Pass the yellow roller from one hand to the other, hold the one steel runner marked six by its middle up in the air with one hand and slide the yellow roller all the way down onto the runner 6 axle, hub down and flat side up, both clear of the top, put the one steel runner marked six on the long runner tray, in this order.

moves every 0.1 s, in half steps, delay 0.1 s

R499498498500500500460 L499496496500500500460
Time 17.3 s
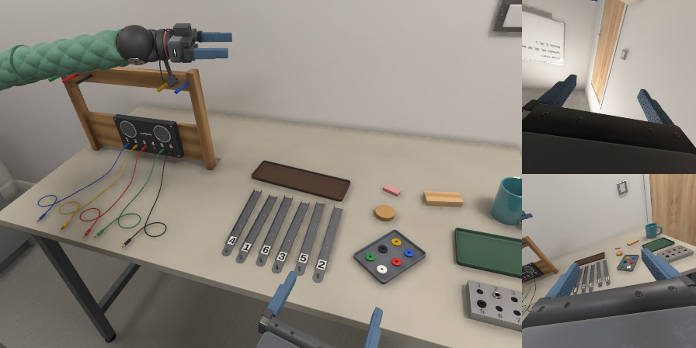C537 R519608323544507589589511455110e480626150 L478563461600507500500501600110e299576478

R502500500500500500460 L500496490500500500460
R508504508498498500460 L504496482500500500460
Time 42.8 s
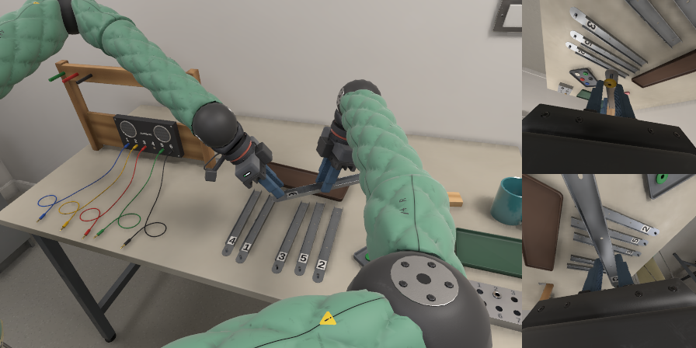C537 R527635412467594492524500403023e526572290 L502631405556583501499500600021e379538476

L499500498
L499500498
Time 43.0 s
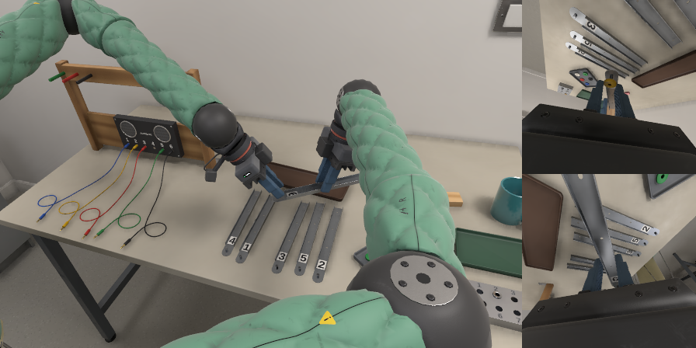C537 R527635412467594492524500403023e527572290 L502631405556583501499500600021e379539476

L499500498
L499500498
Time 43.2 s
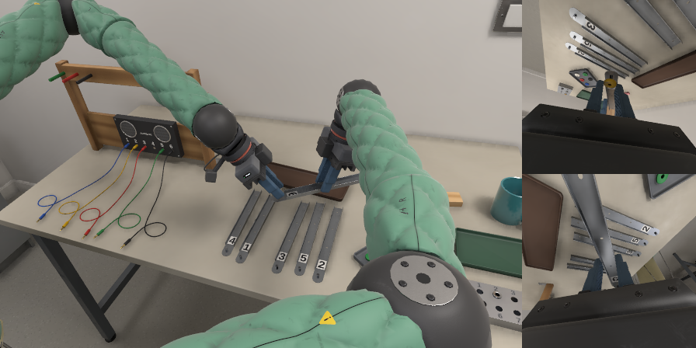C537 R527635412467594492524500403023e527572290 L502631405556583501499500600021e379539476

L499502498
R499496496500500502500 L499504496
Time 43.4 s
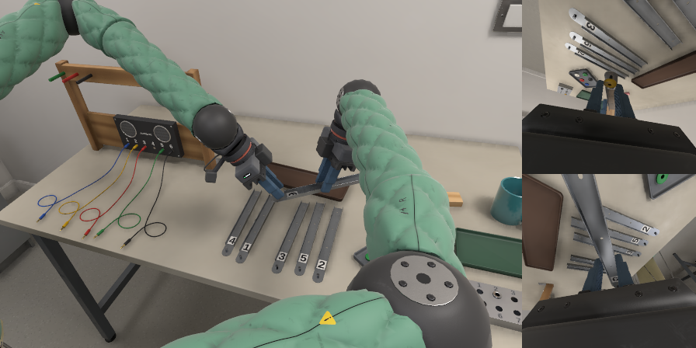C537 R527635412468594492524500403023e527572290 L502632405556583501499500600021e379539476

L499506496
L500506498
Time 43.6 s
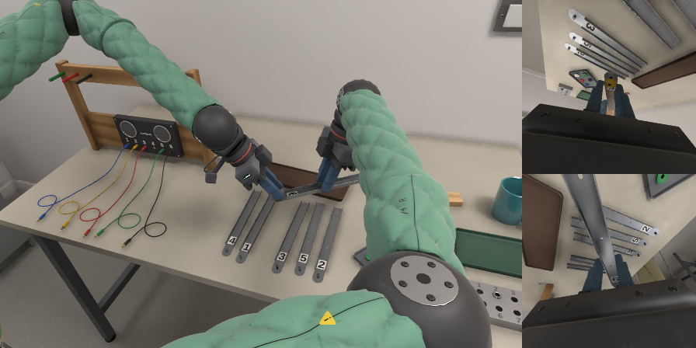C537 R527635412467594492524500403023e527572290 L502632405556583501499500600021e379539476

L500504498
L499504498
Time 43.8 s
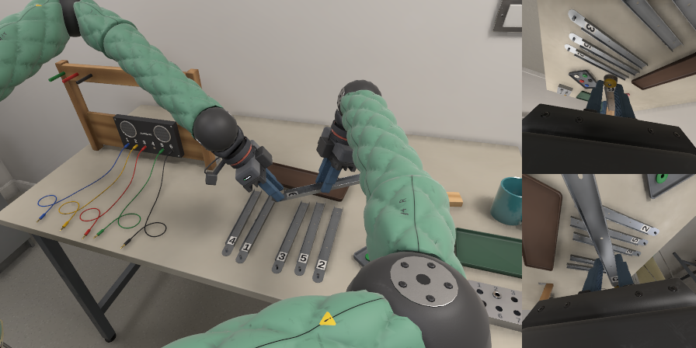C537 R527635412467594492524500403023e527572290 L502633405555583501499500600021e379540477

hold
hold
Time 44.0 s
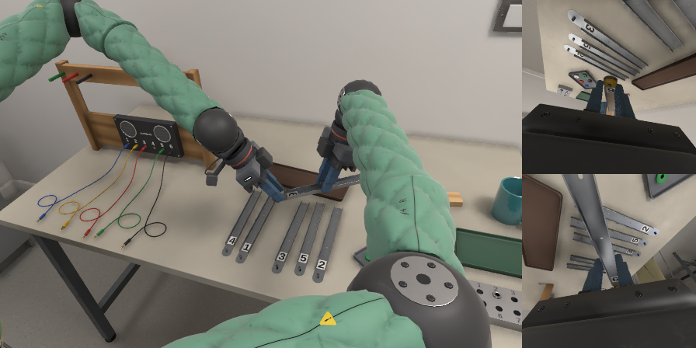C537 R527635412467594492524500403023e527572290 L502634405556583501499500600021e379540477

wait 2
L501500496
L501500496500500502500
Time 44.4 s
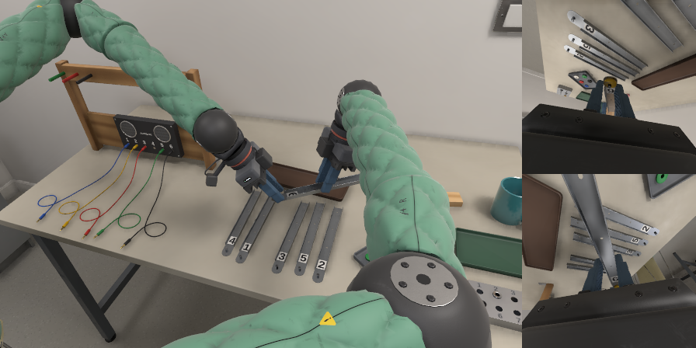C537 R527635412467594492524500403023e527572290 L502634405556583501499500600021e379541477

hold
L499498498
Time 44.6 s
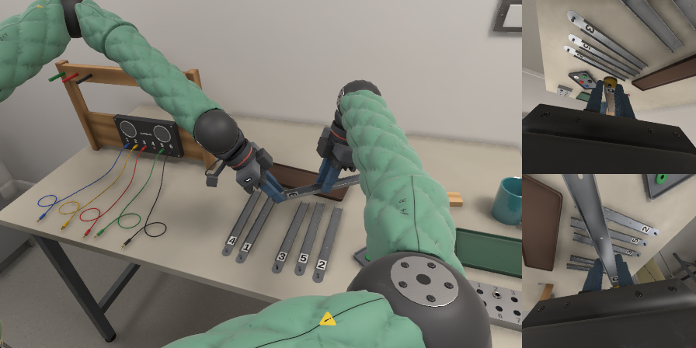C537 R527635412467594492524500403023e527572290 L502634405555583501499500600021e380541476

hold
L499498498500500500510
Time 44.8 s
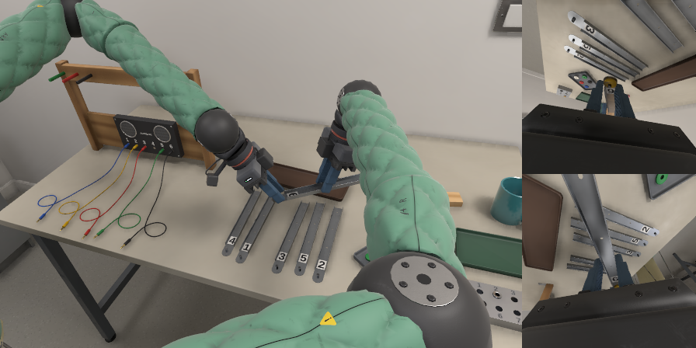C537 R527635412467594492524500403023e527572290 L502634405555584501499500600021e380540476

hold
hold
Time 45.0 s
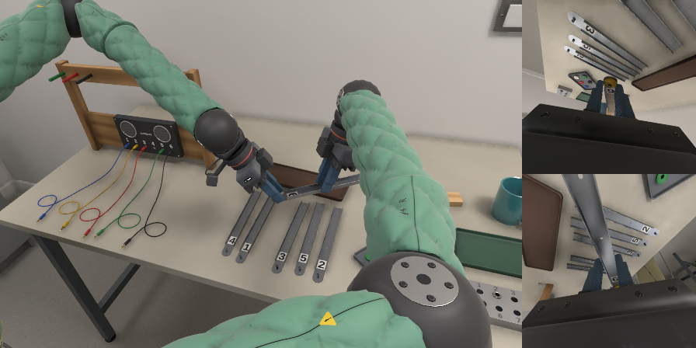C537 R527635412467594492524500403023e527572290 L502634405555584501499500600021e380540476

hold
R499496498 L499496496
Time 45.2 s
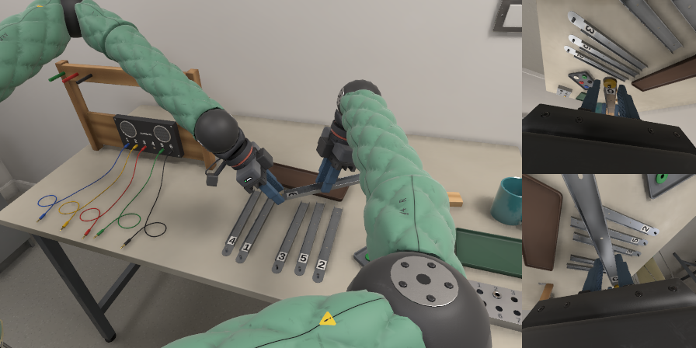C537 R527635412467594492524500403023e527572290 L502634405555584501499500600031e380540476

L495488497
L491480496500500498500e500492498
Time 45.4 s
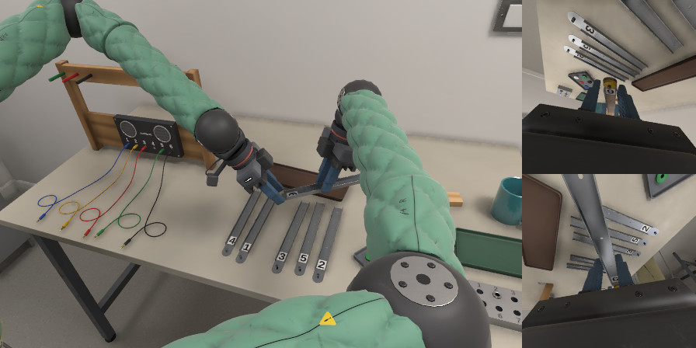C537 R527635412467594492524500403023e526572290 L502634405555584501499500600031e380540476

L481466495501500496500
R499496498 L469456493501500494500
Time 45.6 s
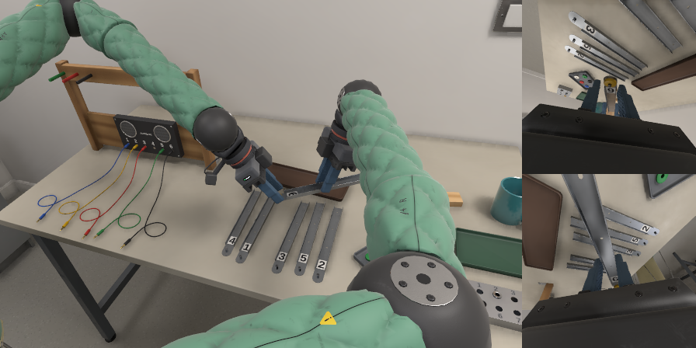C537 R527635412467594492524500403023e526572291 L502633405555583501499500600031e379539477

R497498505500504500500 L449458490501498486500
R494498517500508500500 L438464485502498476500
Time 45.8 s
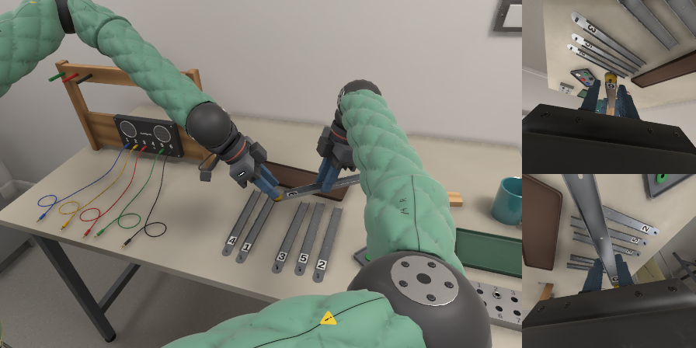C537 R527635412467594492524500403023e526572291 L499629405557582501499500600031e375538477

R490500535500516500500 L432472484501498471500
R488500551502522500500e477512556 L436476485500498473500
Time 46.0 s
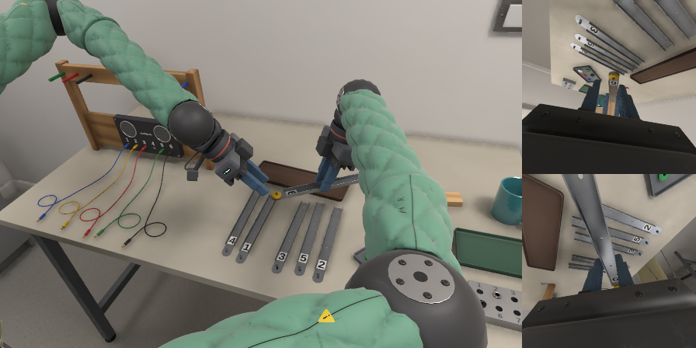C537 R526635413466594492522500402023e526573292 L492625404563578502498500600031e367540480

R484504568502528500500e468512566 L450482486501498480500
R484504578500534498500e461514577 L462484487500500484500
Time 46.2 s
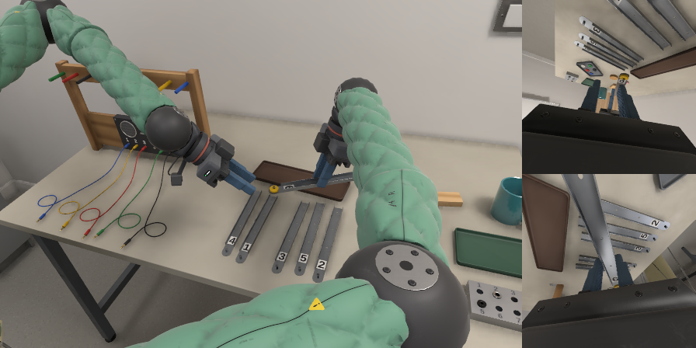C537 R525636419466594495514500401023e524573296 L486623402570571502497500600031e358545482

R480506584500538498500e457518586 L474488490500500490500
R480506586500538500500e451518585 L483492494499500494500
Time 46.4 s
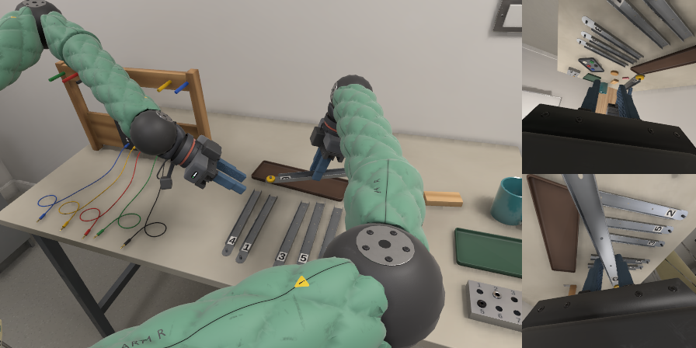C537 R524636427465594499502500400023e521573302 L482621401575567502497500600031e354548483

R482504586502538500500e449514587 L493492494501500496500
R479506588502538499500 L497496495
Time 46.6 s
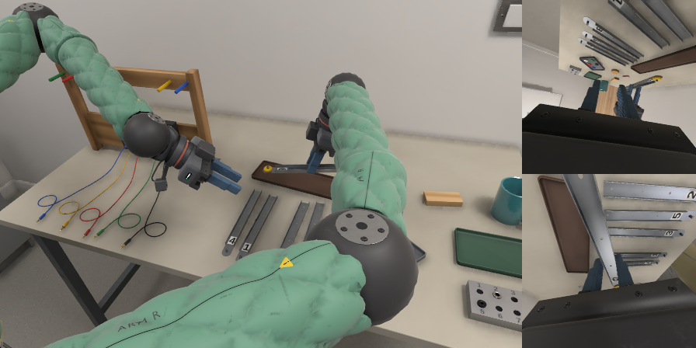C537 R522638436466594503489499401023e518574309 L480621401576565502497500600031e351550483

R479512588502540499500
R480522584500538500500
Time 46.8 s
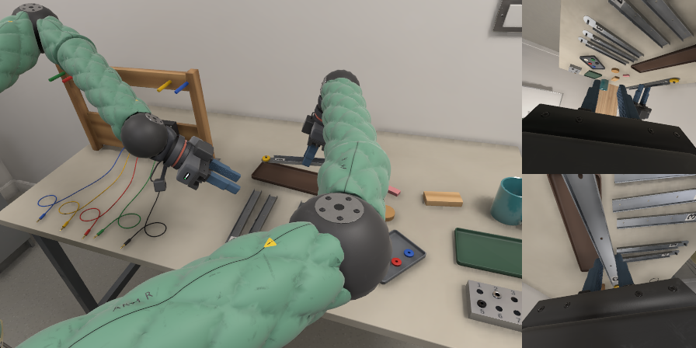C537 R520639445466594508476500403023e514575316 L479621401577564503496500600031e351550483

R484540566500530500500
R488554540502518499500e447538559 L499498498
